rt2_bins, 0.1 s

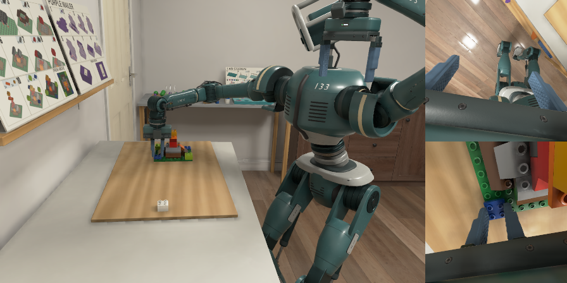R 439 -467 841, 1 -1 -100, -87 48 -1, 24. L 325 273 1236, 0 0 -100, 0 -100 0, 110. Base. Camera 1038 750 1310, -56 -78 -29, -82 58 3

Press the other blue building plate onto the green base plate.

0 128 128 125 128 128 128 229 128 128 128 128 128 128 0 128 128 128
